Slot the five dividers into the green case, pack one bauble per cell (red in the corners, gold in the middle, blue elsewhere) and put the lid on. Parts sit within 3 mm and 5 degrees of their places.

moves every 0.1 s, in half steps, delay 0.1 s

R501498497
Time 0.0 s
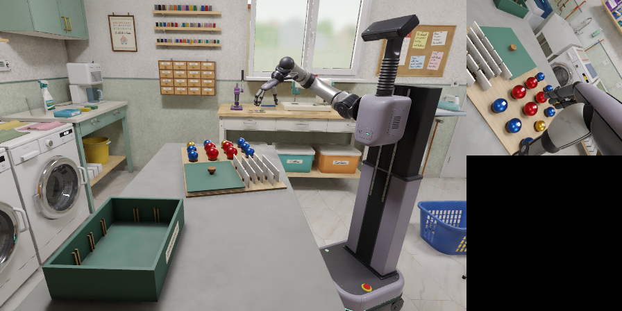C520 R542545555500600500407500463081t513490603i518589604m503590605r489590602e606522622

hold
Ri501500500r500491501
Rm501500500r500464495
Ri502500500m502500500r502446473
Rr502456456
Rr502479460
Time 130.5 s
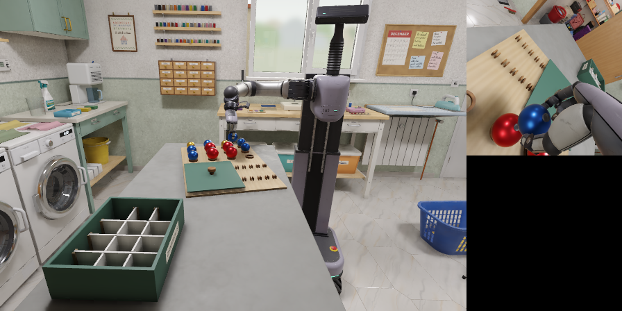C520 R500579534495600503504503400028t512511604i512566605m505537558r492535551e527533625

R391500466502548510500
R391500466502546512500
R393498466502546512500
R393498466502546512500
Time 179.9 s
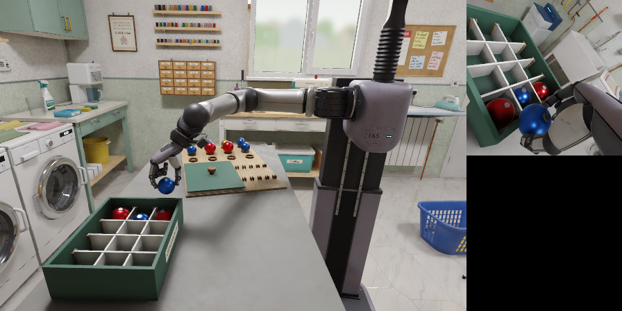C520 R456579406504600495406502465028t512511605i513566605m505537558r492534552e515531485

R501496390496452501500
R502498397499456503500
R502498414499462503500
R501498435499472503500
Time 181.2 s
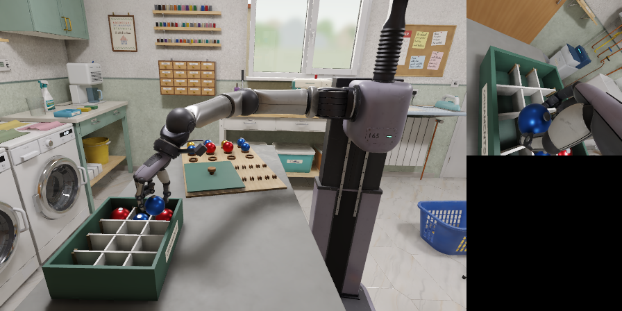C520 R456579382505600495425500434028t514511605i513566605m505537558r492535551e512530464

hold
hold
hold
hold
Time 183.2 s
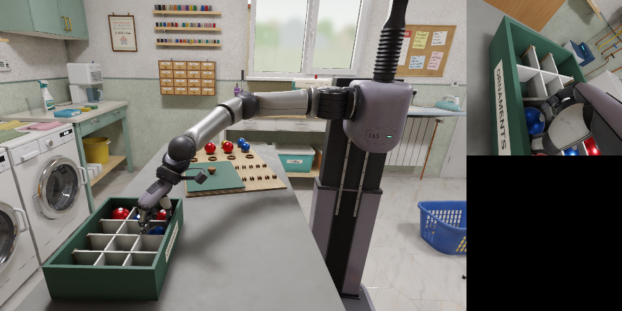C520 R456596383505600495425500434031t513509605i513568605m505537558r492535551e512533461

R503496501i500502500
R503486501
R503476501
R503466501t499496500i500502500
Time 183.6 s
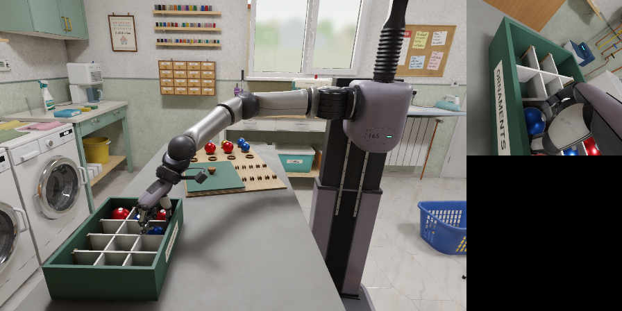C520 R456596383505600495425500434031t513509605i513568605m505537558r492535551e512533461

R503458503
R505442502t500501500m500500502r500499502
R510426505500498500500t500500499i500499500m500500505r500499505
R535424519501490502500t500503500i500496500m500500503r500499503
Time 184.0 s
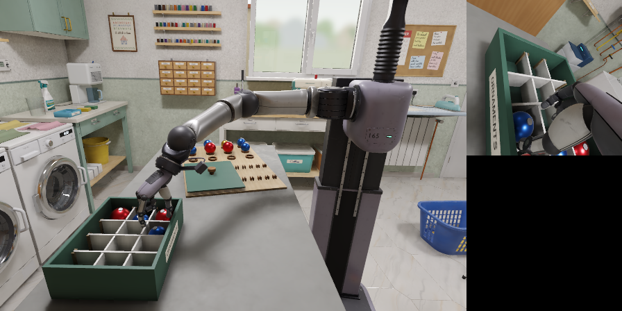C520 R456588383505600495425500434035t513506605i513570605m505536558r492534552e512532463

R564436540501480502500t500499500i500499500m500500503r500500503
R593460559501470504500t500501500i500502500
R610482570501464504500
R620498574503460503500
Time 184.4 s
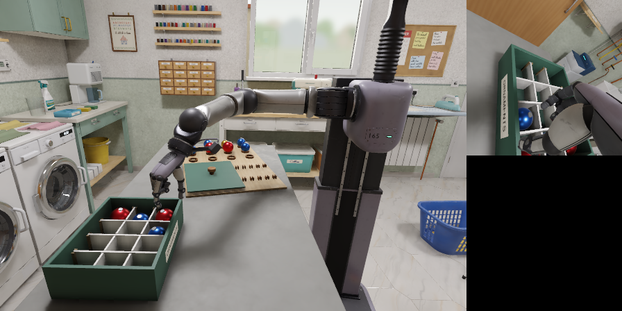C520 R466579389504600496433499426033t513507605i513570606m505536562r492534555e513531474

R623506576503460503500e532502612
R625510575503460503500e540504605
R625510577503460503500e545500601
R625508577503458501500
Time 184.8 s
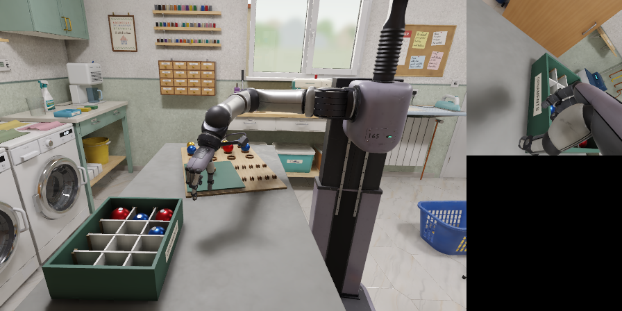C520 R485580402502600498451499413033t513508605i513571605m505536562r492534555e517532492

R625510577503458501500
R622508574503460501500
R616508569503462501500
R597508558503468501500
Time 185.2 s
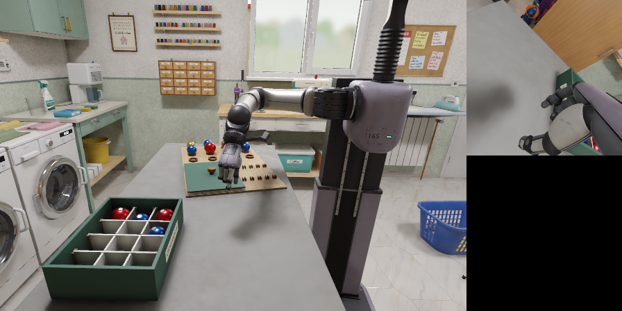C520 R504581414500600499471499404033t513508605i513571605m505536562r492534555e526533508

R574506543503476501500
R546504525502484499500
hold
R511502502
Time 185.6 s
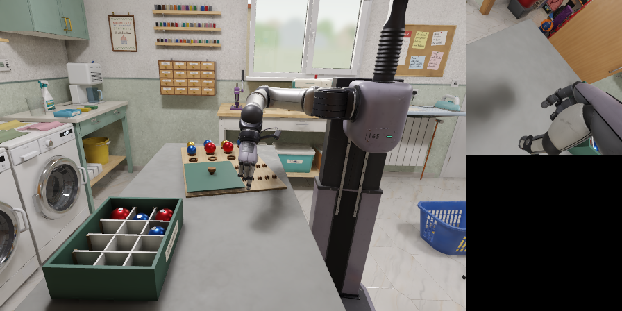C520 R515582421499600500484500401033t513508605i513571605m505536562r492534555e533532516

hold
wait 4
R500500496
hold
hold
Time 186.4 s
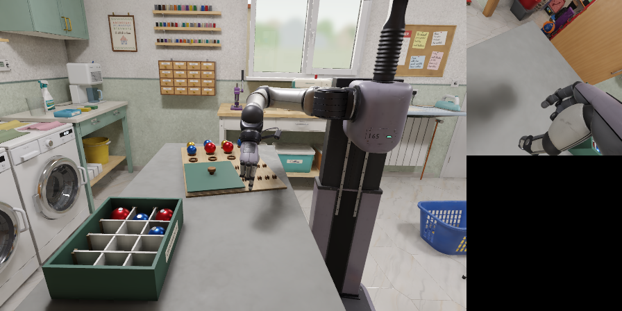C520 R516583421500600500485500401033t513508605i513571605m505536562r492534555e534532517

hold
hold
B498500500
B493499500
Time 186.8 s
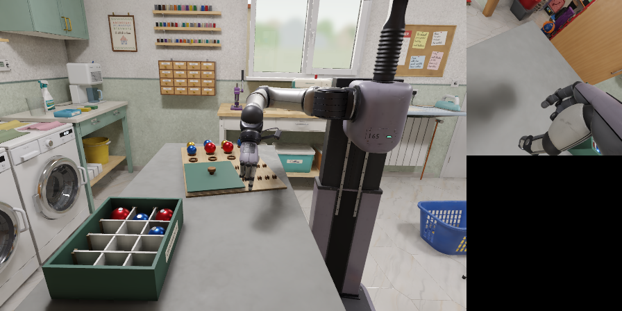C520 R516583421500600500485500401033t513508605i513571605m505536562r492534555e534532516

B486498500
R501498504 B478497500
B471496499
B464495499
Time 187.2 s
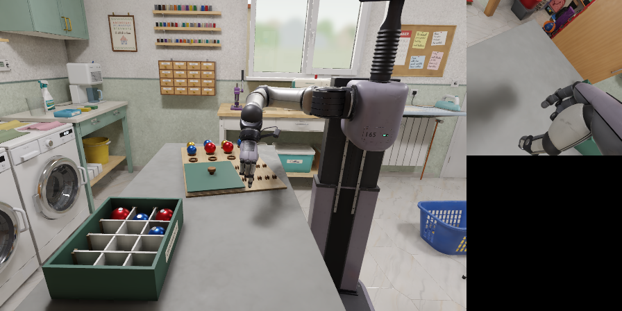C520 R516583428500600500485500401033t513508605i513571605m505536562r492534555e534532522

B457494500
B451493500
B446493499
B442492499
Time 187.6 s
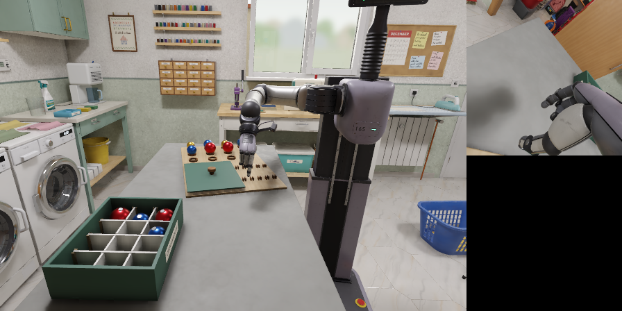C520 R516583448500600500485500401033t513508605i513571605m505536562r492534555e534532541

B438491499
B435491499
B433491499
B431491500
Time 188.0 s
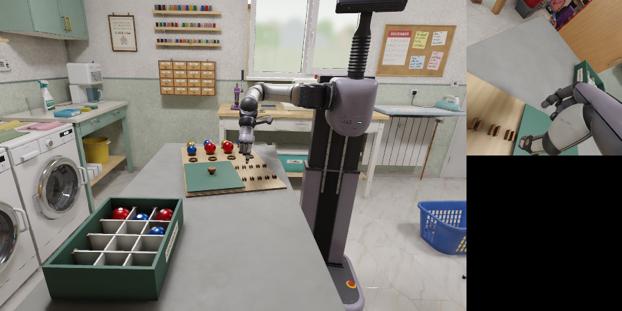C520 R517583477500600500484500401033t513508605i513571605m505536562r492534555e535532569

B430490500
B431490499
B432491499
B433491499
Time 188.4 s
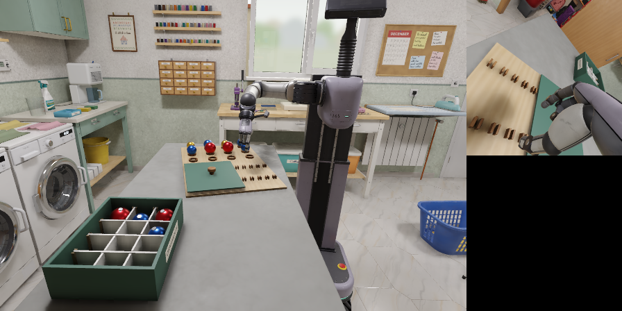C520 R517583509500600500484500401033t513508605i513571605m505536562r492534555e535532600

B436491499
B440492499
B444492499
B449493500
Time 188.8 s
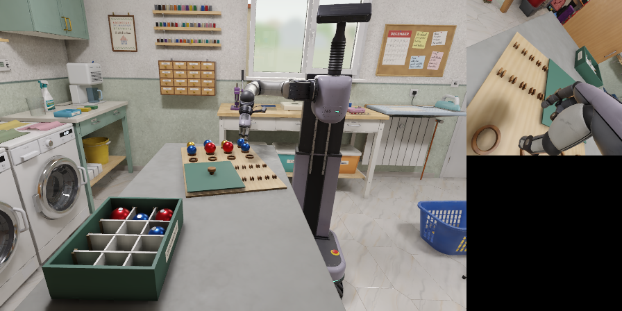C520 R518583537500600500484500401033t513508605i513571605m505536562r492534555e536532629

B454494500
B460495499
B467495499
B474496500
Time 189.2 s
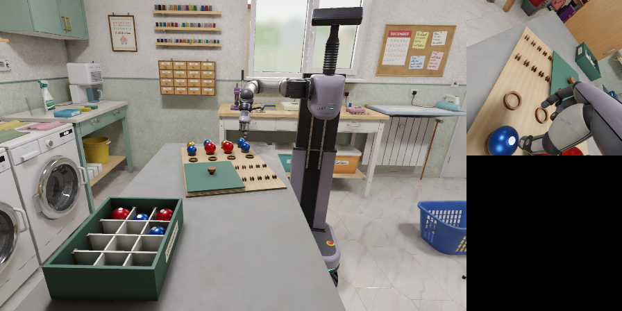C520 R518583557500600500484500401033t513508605i513571605m505536562r492534555e537532650

B481497500
B489499500
hold
hold
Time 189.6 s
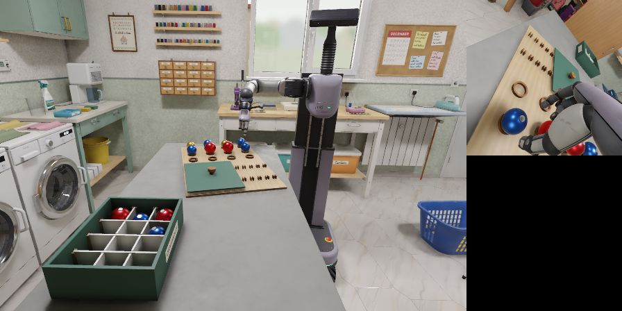C520 R518583564500600500484500401033t513508605i513571605m505536562r492534555e537532659

hold
hold
hold
hold
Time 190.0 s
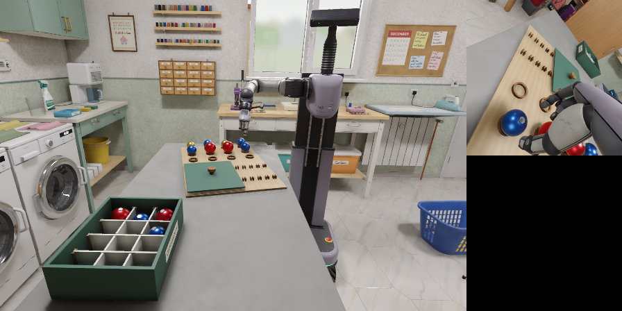C520 R518583564500600500484500401033t513508605i513571605m505536562r492534555e537532659

hold
R503502497
R501518491
R501538487
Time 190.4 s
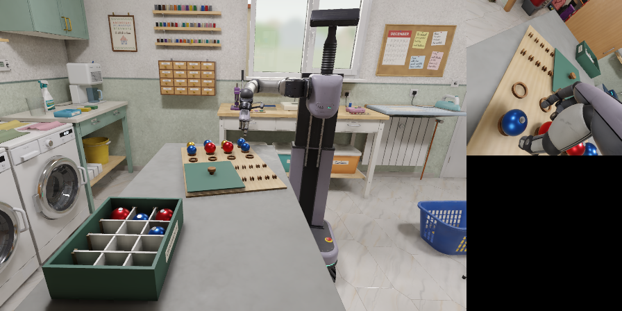C520 R518583564500600500484500401033t513508605i513571605m505536562r492534555e537532659

R500560483500498500500
R503574484
R502572489
R502558493
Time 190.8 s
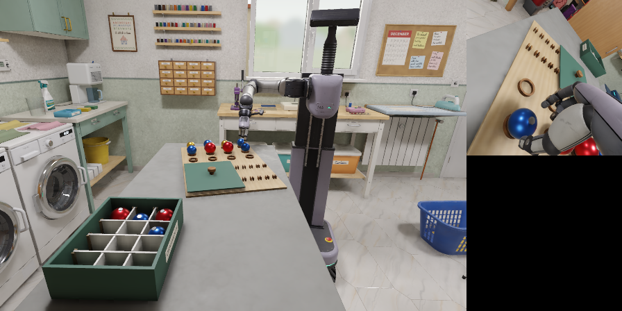C520 R518593561500600500484500401033t513508605i513571605m505536562r492534555e534533656

R503538497
hold
hold
Rt500504500i500496500
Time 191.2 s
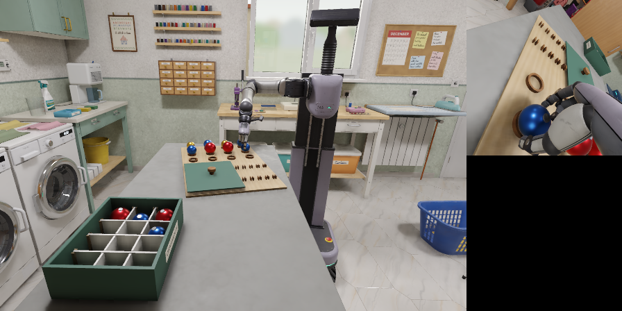C520 R518599561500600500485500401033t513508605i513571605m505536562r492534555e533534654

Rt500505500
Ri500495500
Rt500499500i500495500
Rt500503500i500497500
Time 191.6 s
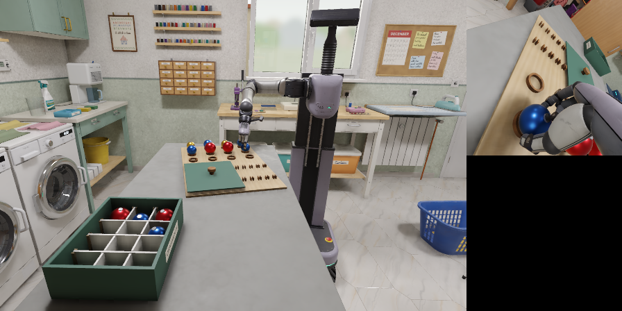C520 R518599561500600500485500401029t513511605i513568606m505536562r492534555e532534654

Rt500504500i500497500m500500498r500500498
Rt500506499i500497499m500500497
Ri500496499r500500497
Rm500500497
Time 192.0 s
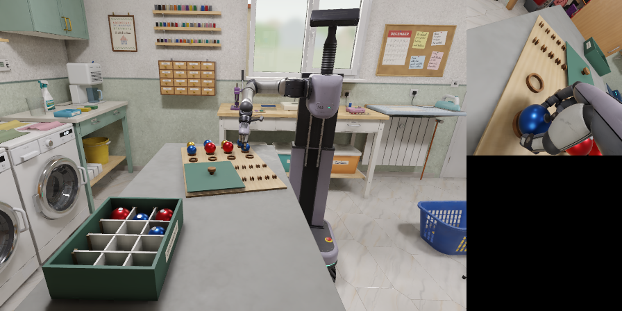C520 R518599561500600500485500401028t513511605i512567605m505536560r492534554e532534654

Rt500504500i501495500r500500498
hold
hold
R502482499
R502464499
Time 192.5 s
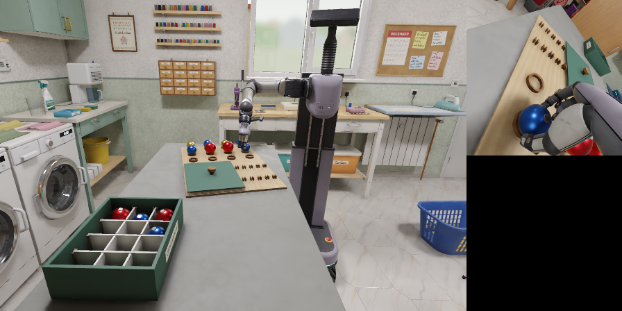C520 R518599561500600500485500401028t513511604i513567605m505536558r492534552e533534654

R502438499
R497420499
R477406500501506502500
R452408503501512504500
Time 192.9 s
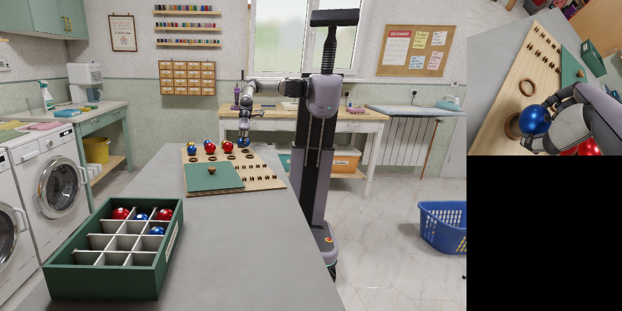C520 R518591561500600500485500401028t512511605i513567605m505536558r492534552e534533656

R417432508504520505500
R390462509505526507500
R374484511505528509500
R367494510505530509500
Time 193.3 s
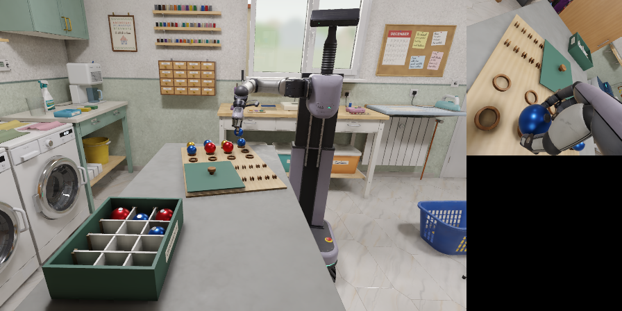C520 R507579562498600501476501403028t512511605i513567605m505536558r492534552e533532655

R363498511505532509500
R363498511504532509500
R364498513504532511500
R364498513504532511500
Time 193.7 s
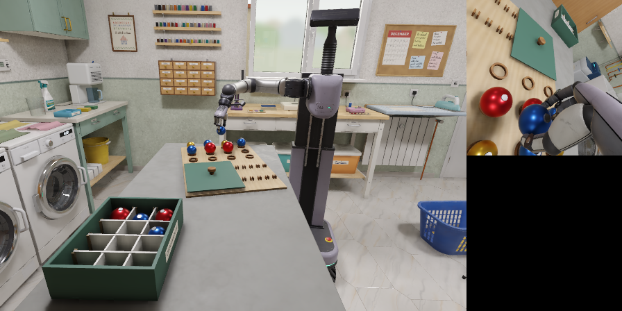C520 R485579564495600505459502409028t512511605i513567605m505536558r492534552e529531650

R364500513506532511500
R363500511506532511500
R361500512506532511500
R363500511506532511500
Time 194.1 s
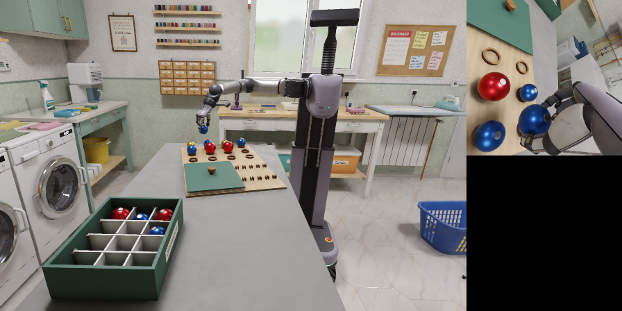C520 R462578566491599509444502417028t512511605i513567605m505536558r492534552e524531641

R368500512506530511500
R376498511504528511500
R397498509504524509500
R422498508503518507500
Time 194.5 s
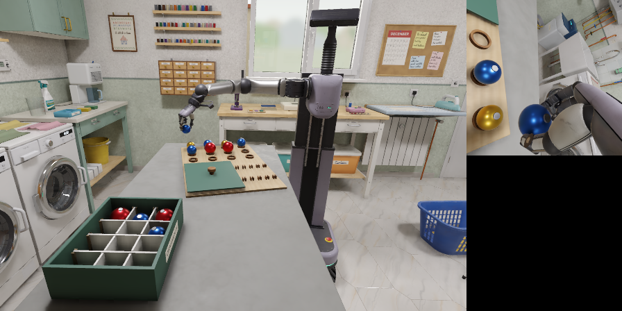C520 R440579569489598513431502428028t512511605i513567605m505536558r492534552e518531628

R453498505502512506500
Rt501505500i500496500m500500499r500501499
hold
hold
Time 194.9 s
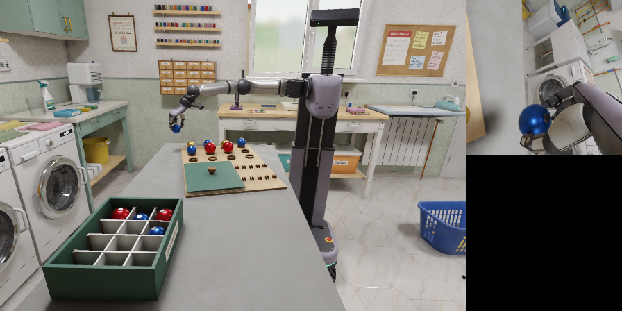C520 R430579570487598515425500434028t513511605i513567605m505536558r492534551e516531618

hold
hold
B501500500
B506501500
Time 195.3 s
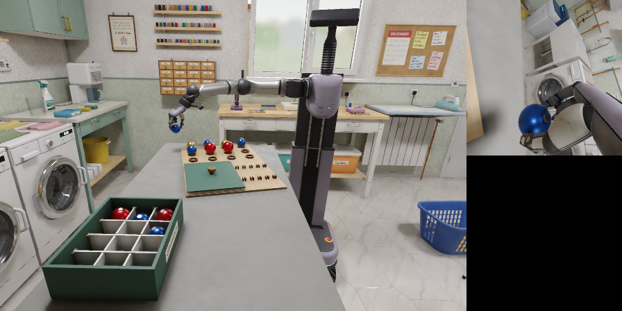C520 R429579570486598516425500434028t513511605i513567606m505536557r492535551e516531618

B512502500
B518502500
B524503500
B529504500
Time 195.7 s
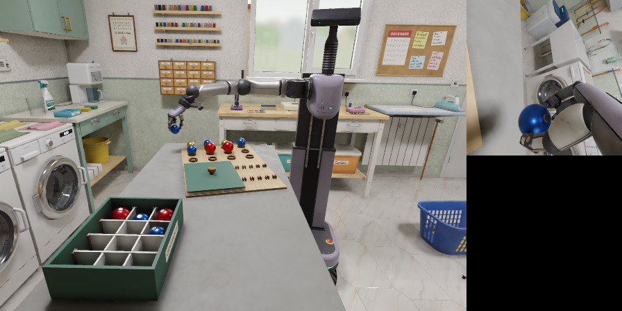C520 R429578564486598515425500434028t513511605i513567606m505536557r492535551e515531613

B535505501
B540506501
B545507500
B550507500
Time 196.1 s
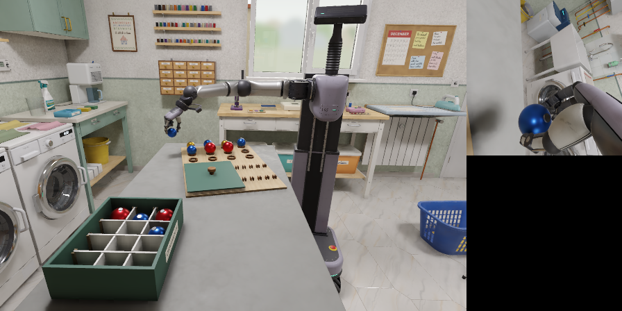C520 R429579547486598515425500434028t513511605i513567606m505536557r492535551e515531598

B554507501
B558508501
B561509501
B564509501
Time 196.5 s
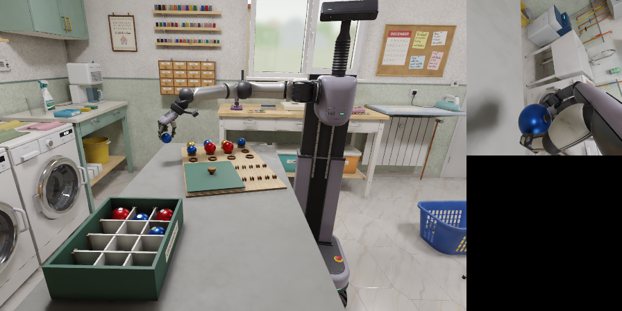C520 R428579522486598515425500434028t513511605i513567606m505536557r492535551e515531574

B566509501
B568510501
B570510501
B571510501
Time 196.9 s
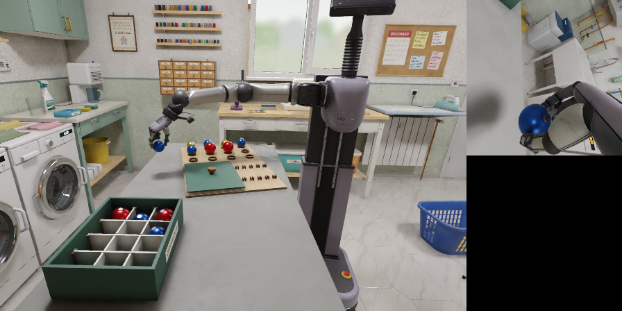C520 R428579491486598515425500434028t513511605i513567606m505536557r492535551e514531544

B572510501
B572510501
B571510501
B569510500
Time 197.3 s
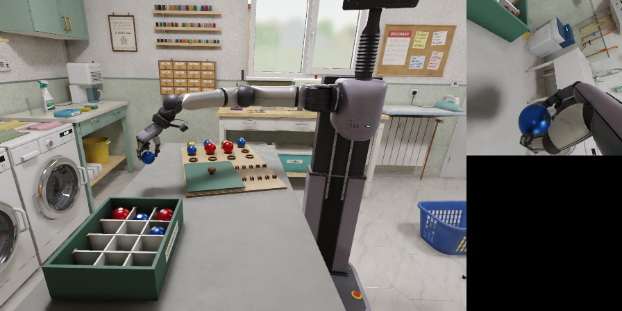C520 R428579458486598516425500434028t513511605i513567606m505536557r492535551e514531511

B567510500
B566509501
B563509501
Rt499504499 B560508501
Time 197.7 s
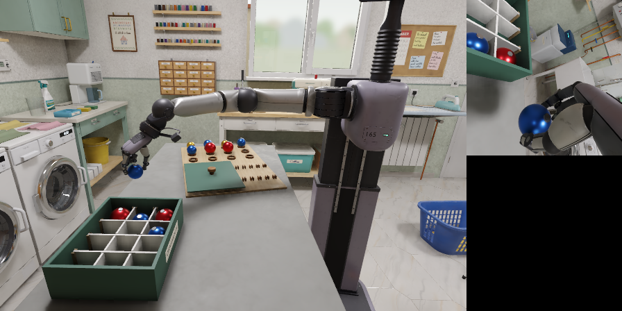C520 R427579428486598515425500433028t513511605i513567606m505536557r492535551e513531481

B556508501
B553508501
B548507500
B543506500
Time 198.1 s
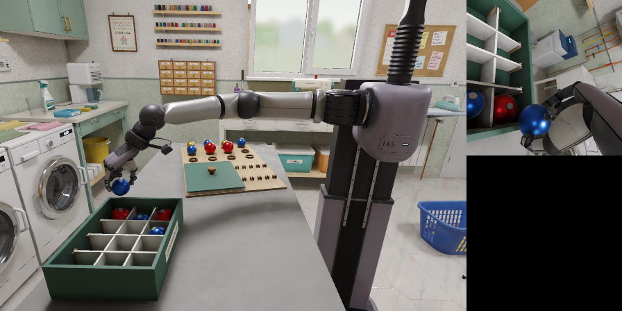C520 R427579402486598516426500433028t512511604i513567606m505536557r492535551e513531455

B538505501
B533505501
B528504500
B522503500
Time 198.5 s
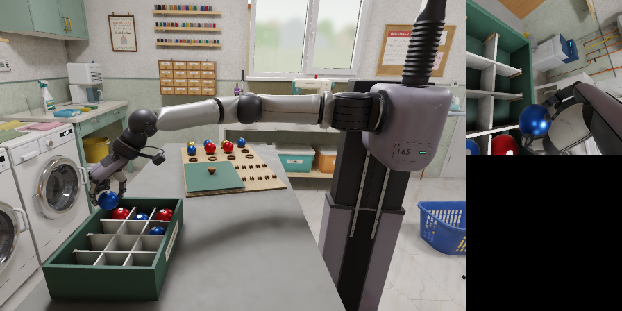C520 R427579386486598516426500433028t512511604i513567606m505536557r492535551e513531437

R503496503 B516502500
B509501500
hold
hold
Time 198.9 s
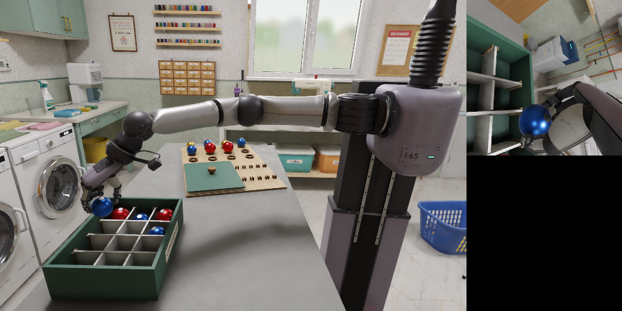C520 R427579380486598516426500433028t512511604i513567606m505536557r492535551e513531429

hold
hold
hold
R500514506
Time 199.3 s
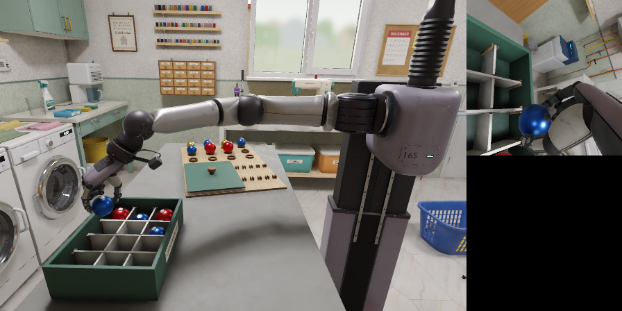C520 R427579380486598515426500433028t512511604i513567606m505536557r492535551e513531430

R499530515
R500554517t501504500
R502568512
R502568506
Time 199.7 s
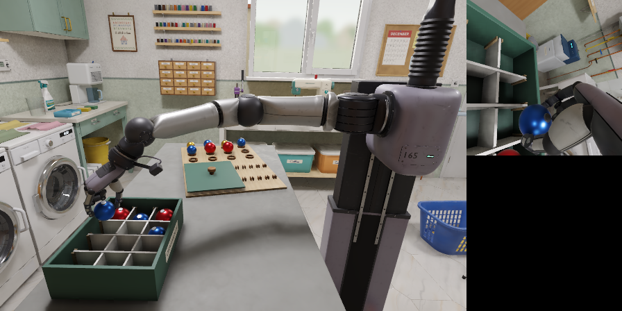C520 R427584382486598515426500433028t512511604i513567606m505536557r492535551e513531430

R503560501
R503546501
R504534499t500503500i500497500
Rt500501500i500499500
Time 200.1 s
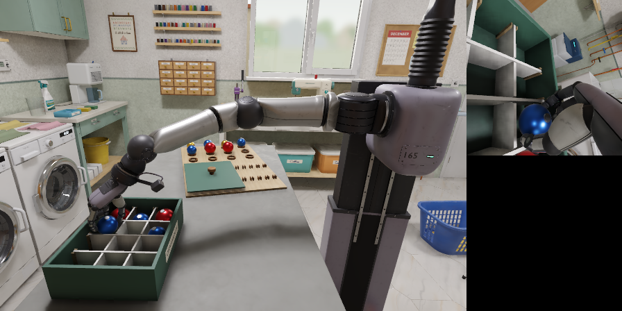C520 R427594383486598515426500433028t513511604i513567606m505536557r492535551e512533428

R503508501t500499500i500501500
Rt500498500i500502500
Rt500498500i500502500
R504498499
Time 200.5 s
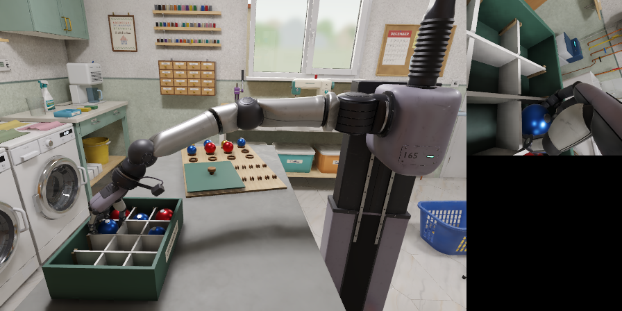C520 R426596383486598515426500433030t513510604i513569606m505536557r492535551e512533427

hold
Rt500498500
hold
Ri500502500
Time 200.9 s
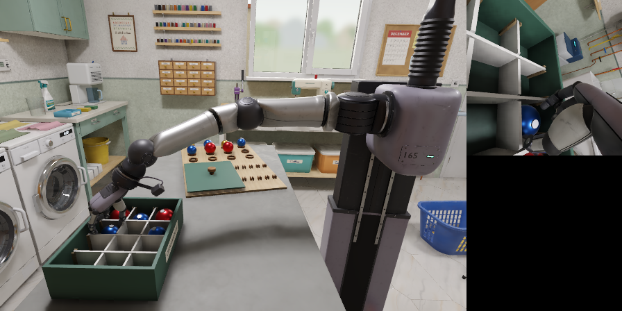C520 R426596383486598515426500433030t513510604i512569606m505536557r492535551e512533426

Rt500497500
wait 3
Rt500496500i501503500
R506498500
hold
hold
Rt500495500
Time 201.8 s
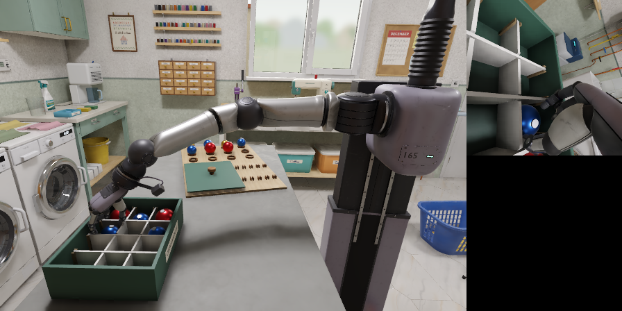C520 R427596383486598515426500433030t513510604i513569606m505536557r492535551e512533427

Ri501503500
R506498498
Rt501494500
R506492498
R506482498t501493500
R506472498t500493499
R504464500t500494499
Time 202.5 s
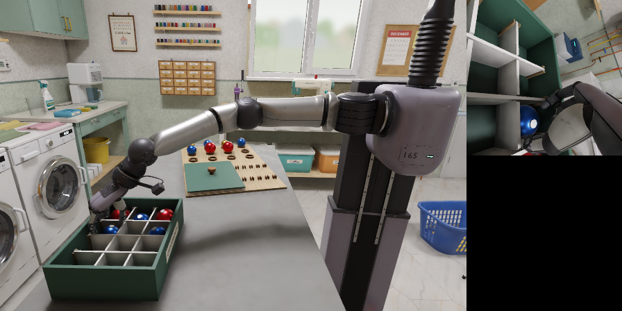C520 R427595383486598515426500433033t513508605i513570606m505536557r492535551e512533427

R505454502i499501500
R504438500t500503500i499499500m500500502r500500501
R522430500499502498500t499499501i499504500m500500503r500499503
R552428502497504497500t500499501m500500504r500499504
